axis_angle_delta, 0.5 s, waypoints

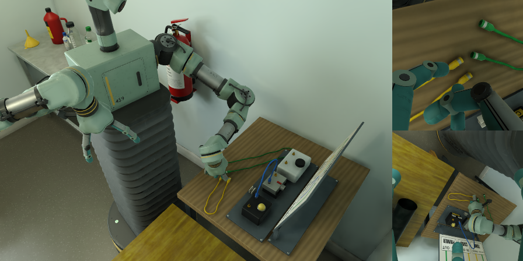R 339 -187 1277, -15 22 -96, -20 95 25, 142, tips 0 -82 147, 71 41 147, -71 41 147. L 400 195 857, -16 34 -93, -40 83 38, 31, tips 0 -29 102, 18 -10 147, -18 -10 146. Base. Camera 1003 -361 1890, -58 43 -69, 63 78 -4

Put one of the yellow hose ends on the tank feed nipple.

right position: 0.0 0.0 0.0
left position: -0.3 1.1 -4.2; rotation: 0.03 0.07 -1.00 1.2; gripper: 3.1; thumb: 0.0 0.0 0.0; index: 0.0 0.0 0.0; middle: 0.0 0.0 0.0
base: 0.0 0.0 0.0
